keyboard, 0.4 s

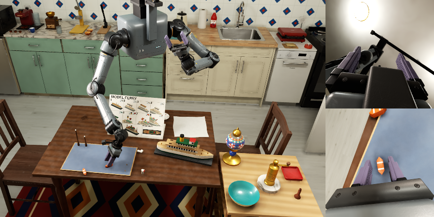R -334 1330 1336, -45 87 -22, -45 0 89, 42. L 75 585 1609, -45 -89 -13, 84 -37 -40, 94. Base. Camera 1379, 1 56 83, 100 -1 0

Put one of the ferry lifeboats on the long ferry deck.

R> f18
